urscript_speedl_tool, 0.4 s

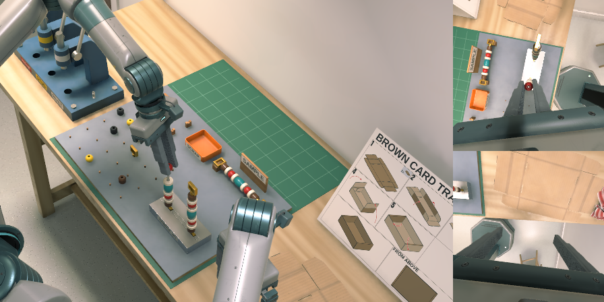R 96 1207 714, 0 100 0, 55 0 -84, 128. L -71 1278 1118, 22 97 -13, -54 0 -84, 20. Base. Camera 1480, 4 74 68, 100 -5 0

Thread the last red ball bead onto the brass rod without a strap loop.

speedl(in_tool([0.000, 0.000, 0.000, 0.00, 0.00, 0.00]), a=5) # right
rq_move(0) # right
speedl(in_tool([-0.014, -0.002, 0.053, 0.00, 0.00, 0.00]), a=5) # left
rq_move(255) # left
set_base([0.000, 0.000, 0.000])
